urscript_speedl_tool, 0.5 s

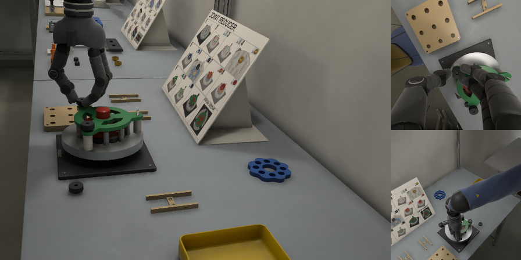R -232 332 884, -1 100 0, 99 1 -13, 15, tips 0 -20 177, 15 18 178, -15 18 178. Base. Camera 450, 3 41 91, 100 -8 0

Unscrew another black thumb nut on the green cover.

speedl(in_tool([0.000, -0.002, 0.000, -0.01, 0.00, -0.02]), a=5)
rq_move(212)
set_thumb([0.000, -0.021, 0.005])
set_index([0.000, 0.020, 0.004])
set_middle([0.000, 0.017, 0.002])
set_base([0.000, 0.000, 0.000])
